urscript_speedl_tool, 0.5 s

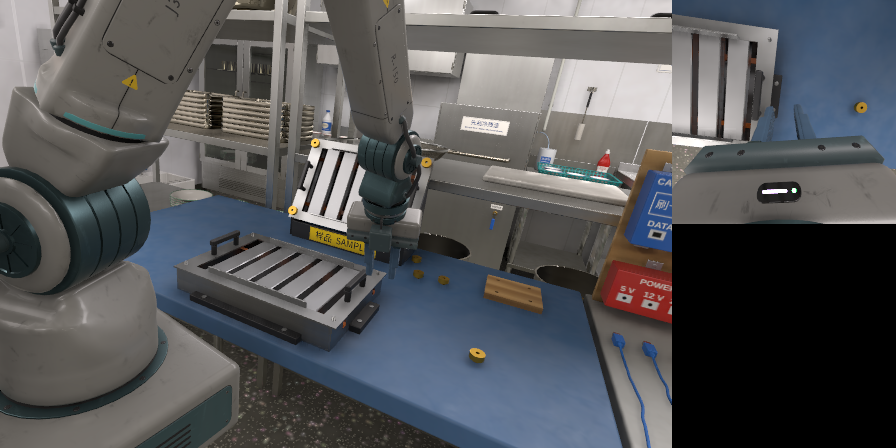R 108 278 596, 12 94 31, 97 -4 -25, 28. Base. Camera 1221, 3 32 95, 99 -11 0

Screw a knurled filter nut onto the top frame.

speedl(in_tool([-0.043, 0.211, 0.028, 0.19, -0.34, -0.95]), a=5)
rq_move(158)
set_base([0.000, 0.000, 0.000])
